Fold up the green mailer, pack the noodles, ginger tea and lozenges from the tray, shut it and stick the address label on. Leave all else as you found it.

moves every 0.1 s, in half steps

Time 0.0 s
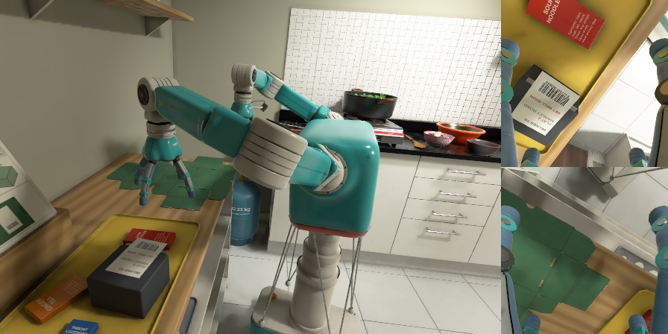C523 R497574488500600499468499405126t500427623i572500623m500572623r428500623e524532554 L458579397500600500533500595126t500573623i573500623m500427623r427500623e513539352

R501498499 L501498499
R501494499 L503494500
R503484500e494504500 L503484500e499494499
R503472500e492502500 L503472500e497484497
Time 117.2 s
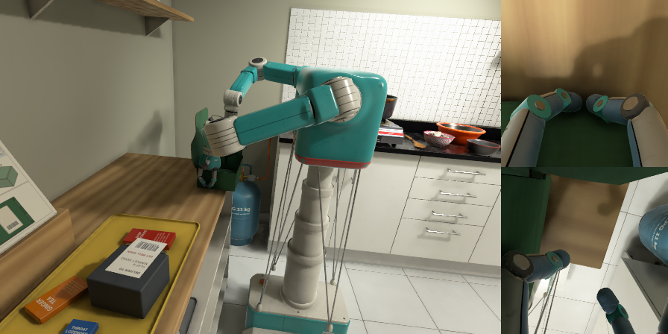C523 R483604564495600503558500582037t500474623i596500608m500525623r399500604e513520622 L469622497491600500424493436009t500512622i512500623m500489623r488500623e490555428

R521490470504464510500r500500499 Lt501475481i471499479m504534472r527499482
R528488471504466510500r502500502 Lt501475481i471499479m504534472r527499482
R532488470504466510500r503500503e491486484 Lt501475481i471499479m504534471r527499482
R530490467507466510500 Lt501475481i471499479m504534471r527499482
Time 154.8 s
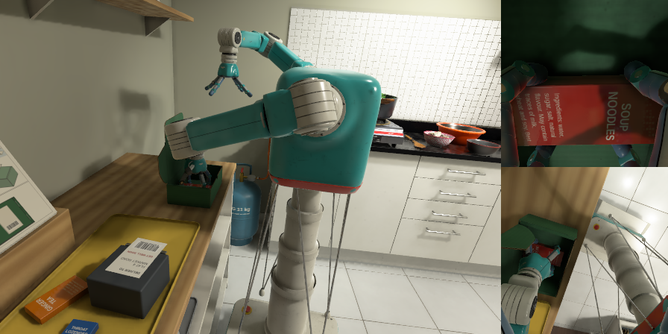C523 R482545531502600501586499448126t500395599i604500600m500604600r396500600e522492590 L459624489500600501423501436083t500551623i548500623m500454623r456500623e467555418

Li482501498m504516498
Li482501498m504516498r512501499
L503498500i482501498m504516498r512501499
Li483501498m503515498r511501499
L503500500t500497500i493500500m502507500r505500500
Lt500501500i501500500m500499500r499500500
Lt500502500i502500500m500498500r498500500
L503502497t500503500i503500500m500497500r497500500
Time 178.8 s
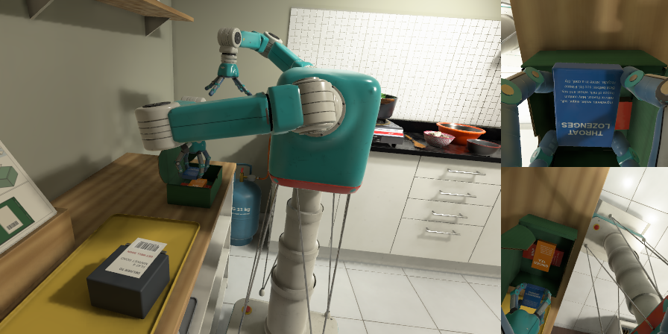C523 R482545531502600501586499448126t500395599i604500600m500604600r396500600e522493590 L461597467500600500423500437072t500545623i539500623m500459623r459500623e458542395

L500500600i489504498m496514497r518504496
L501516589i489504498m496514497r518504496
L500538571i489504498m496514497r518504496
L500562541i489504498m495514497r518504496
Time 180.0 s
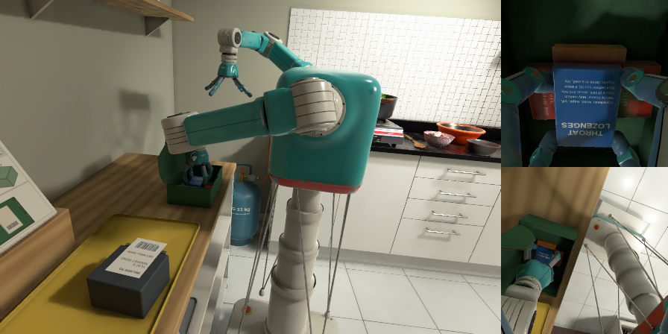C523 R482545531502600501586499448126t500395599i604500600m500604600r396500600e522493590 L461616489500600500423500436072t500545623i539500623m500459623r459500623e465551417

Rt500511509i488500510m500488510r512500510 Lt500498500i497501500m499503500r505501500
Rt500512510 Lt500501500i501500500m500499500r499500500
Rt500512509i491500506m500491506r509500506 Lt500502500i502500500m500498500r498500500
Rt500510507i489500507m500489507r511500507 Lt500503500i503500500m500497500r497500500
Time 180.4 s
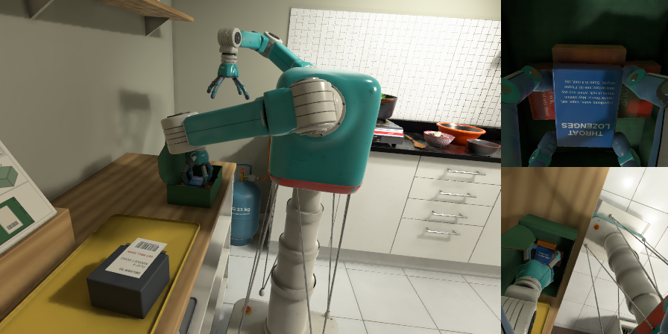C523 R482545531502600501586499448126t500408610i591500611m500591611r409500611e522493590 L461616489500600500423500436076t500547623i541500623m500457623r456500623e465551417

Rt500508506i488500508m500488508r512500508 Lt500504500i504500500m500496500r496500500
Rt500508506i488500508m500488508r512500508 Lt500512500i516500500m500486500r487500500
Rt500511508i488500508m500488508r512500508 Lt500508500i514500500m500488500r489500500
Rt500511508i489500506m500489506r511500506 Lt500504500i510500500m500492500r493500500
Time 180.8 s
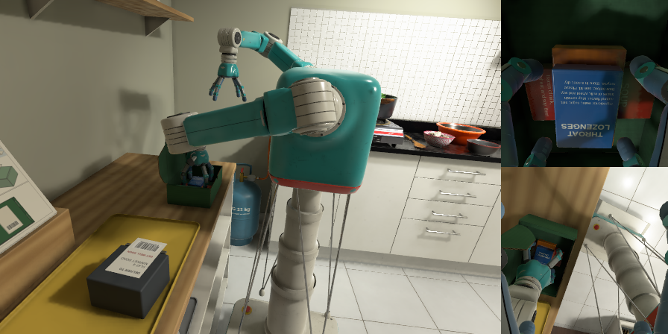C523 R482545531502600501586499448126t500420619i577500621m500577621r423500621e522493590 L461616489500600500423500436097t500556623i554500623m500445623r446500623e465551417

Rt500511506i488500504m500488504r512500504
Rt500511503i487500502m500487502r513500502 Li501500500
Rt500510500i487500500m500487500r513500500
Ri489500499m500489499r511500499
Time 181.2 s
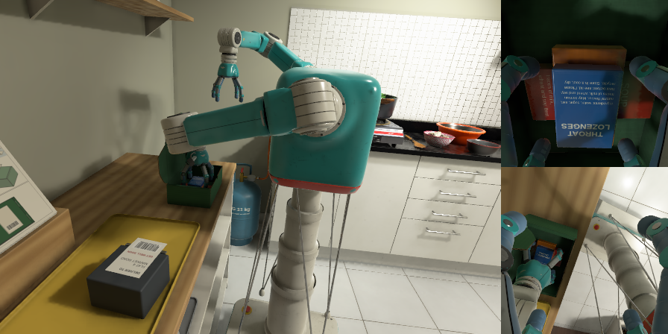C523 R482545531502600501586499448113t500434623i561500624m500561624r439500624e522493590 L461616489500600500423500436098t500556623i555500623m500445623r445500623e465551417

Rt500504499i490500499m500490499r510500499
Rt500508500i489500500m500488500r512500500
Rt500510500i487500500m500487500r513500500
Rt500510500i487500500m500487500r513500500
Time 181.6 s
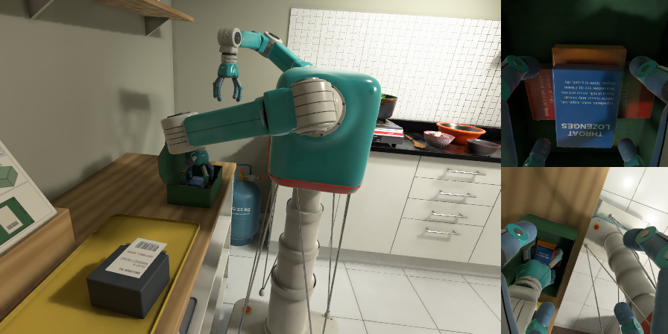C523 R482545531502600501586499448090t500444623i547500623m500547623r453500623e522493590 L461616489500600500423500436098t500556623i555500623m500445623r445500623e465551417

Rt500509500i488500500m500488500r512500500
Rt500509500i488500500m500488500r512500500
Rt500509500i488500500m500488500r512500500
Rt500509500i489500500m500489500r511500500
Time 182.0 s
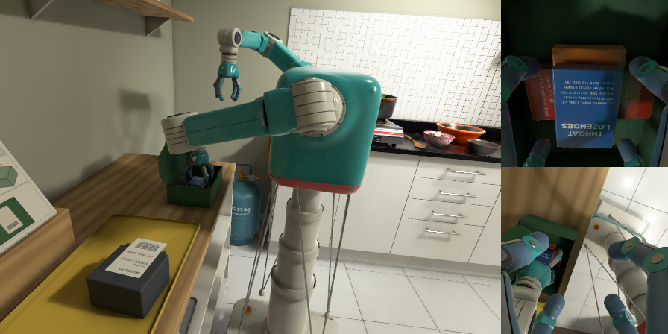C523 R482545531502600501586499448068t500453623i535500623m500535623r465500623e522493590 L461616489500600500423500436098t500556623i555500623m500445623r445500623e465551417

Rt500511500i495500500m500495500r505500500
Rt500512500i496500500m500496500r504500500
Rt500512500
Rt500503499i492500498m500493498r508500498
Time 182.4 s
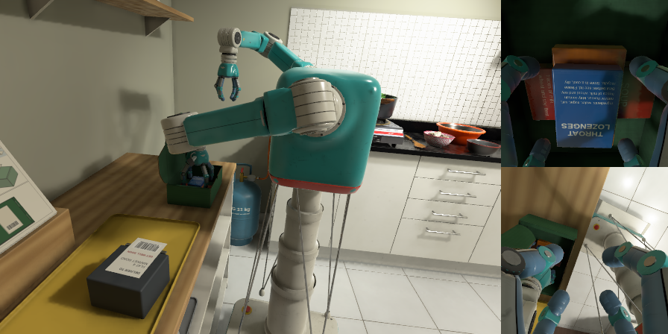C523 R482545531502600501586499448048t500467623i529500623m500529623r471500623e522493590 L461616489500600500423500436098t500556623i555500623m500445623r445500623e465551417

Rt500513495i477500491m500478491r522500491
Rt500503499i496500499m500496499r504500499
Rt500512497i488500495m500488495r512500495
Rt500497503i512500505m500512505r488500505
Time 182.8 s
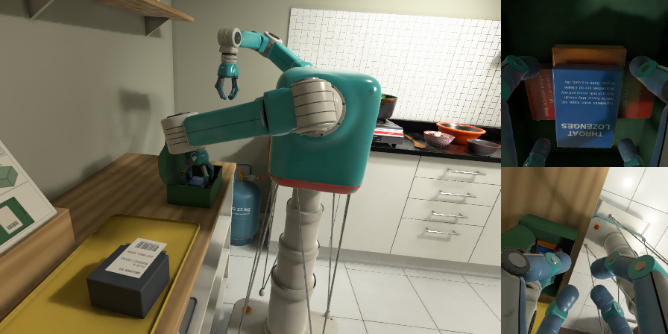C523 R482545531502600501586499448024t500478620i515500619m500515619r485500619e522493590 L461616489500600500423500436098t500556623i555500623m500445623r445500623e465551417

Ri511500504m500511504r489500504
L500490500
L501454499
R501504499 L503418494
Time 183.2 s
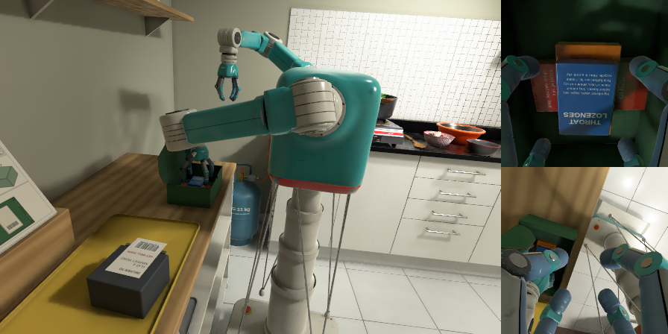C523 R482545531502600501586499448041t500472623i527500623m500527623r473500623e522493590 L461610488500600500423500436098t500556623i555500623m500445623r445500623e464549417

R502538487500508506500 L507414469500504500500
R501576475500516511500 L511432441500510500500
R500592467499518514500 L513460414500514500500
R500596467499518514500 L515484399499516499500
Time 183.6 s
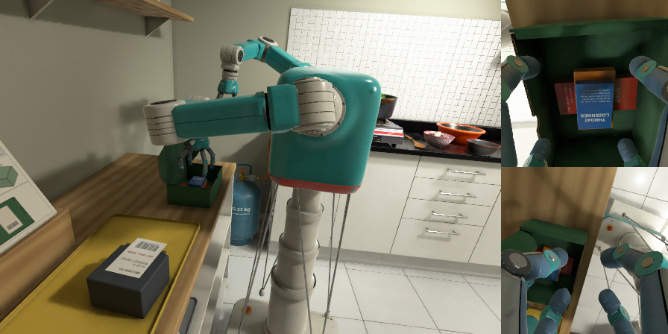C523 R482562526494600502579506439042t500472623i527500623m500527623r473500623e518497589 L463598474499600501418500443098t500556623i555500623m500445623r445500623e459542404

R501594469498518513500 L513494393499518499500
R501594469498518513500 L507494393499522499500
R501594469499518514500e453550476 L500492394499524499500
R501596469499518514500e452554471 L493488392499526499500
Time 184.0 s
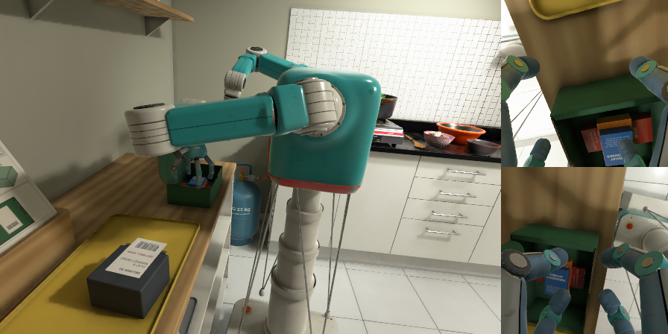C523 R481584519484599503569513429042t500472623i527500623m500527623r473500623e508508585 L463597450500600500410500457098t500556623i555500623m500445623r445500623e459540381

R495588472498516515500 L484486395500528500500
R487582474499514517500 L480486396500530500500
R471568480501508521500 L480484396499530499500
R461550487501504521500 L481484403499528499500
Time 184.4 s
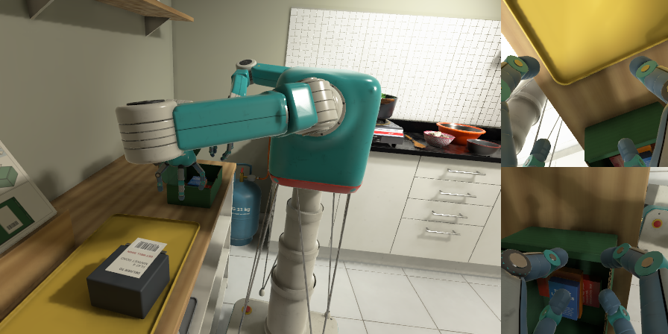C523 R476601514471596504561522424042t500472623i527500623m500527623r473500623e500522579 L459594427499600500402499478098t500556623i555500623m500445623r445500623e466535358

R473526495501502513500 L488488440500516500500
L498494480500506500500
hold
hold
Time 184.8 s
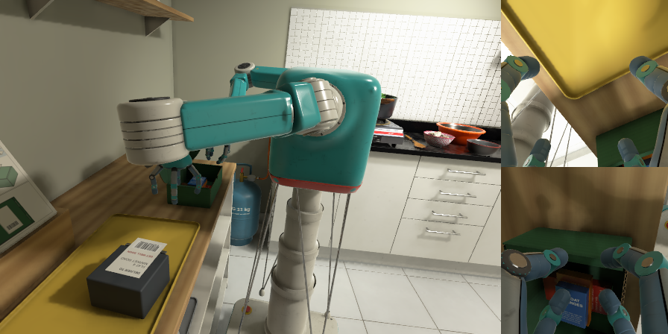C523 R474603514468594505560524424042t500472623i527500623m500527623r473500623e498525578 L458593422500600500401500483098t500556623i555500623m500445623r445500623e469532351

hold
hold
R499508501 L479500498497504500500t500508500i509500500m500491500r491500500
R493518501e496506496 L456500494497510500500t500517500i517500500m500483500r483500500
R492522500 L448502494496512498500t500521496i524500495m500477495r476500495e491494514
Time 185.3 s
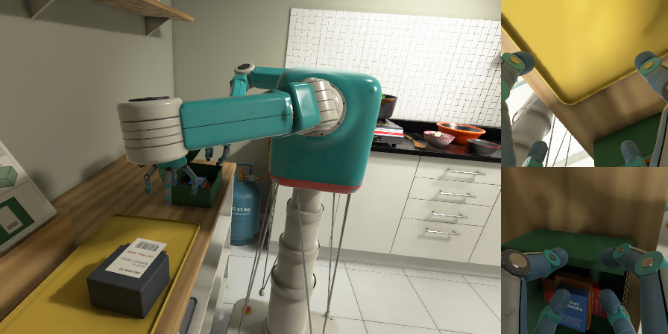C523 R473605514468594505560525424042t500472623i527500623m500527623r473500623e498526577 L453594422500600499401499487115t500564624i564500624m500436624r436500624e469532352

R493520498 L448502494494512500500t500523490i525500488m500475488r475500488
R496522501 L451500494496512501500t500525483i527500483m500473483r473500483
R496522501 L451500494497512500500t500526480i527500479m500473479r473500479
R493522498 L451502494497512500500t500518484
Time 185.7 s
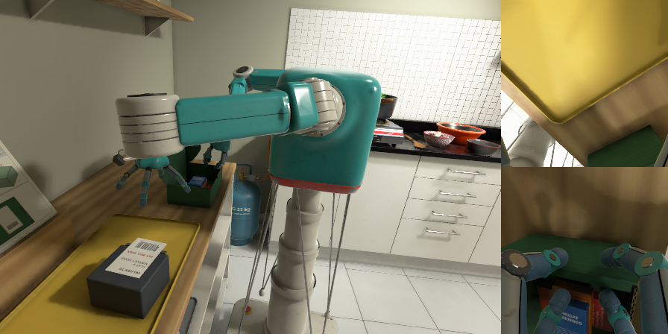C523 R472611514468595505560525424042t500472623i527500623m500527623r473500623e498530576 L441594421500600496400500496126t500596608i596500608m500404608r404500608e466532355

R492520500 L451502494496512501500
R493520501 L448502494494512500500
R496520501 L452500492494510500500
R497512500 L472500496
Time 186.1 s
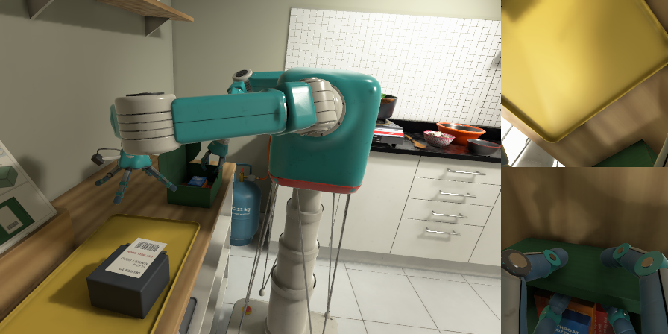C523 R470615514468594505560524424041t500472623i527500623m500527623r473500623e497533576 L431595420500600493400500504126t500603601i604500600m500396600r396500600e464532360

L493498498499502501500
hold
hold
Rt500505500i495500500m500496500r505500500
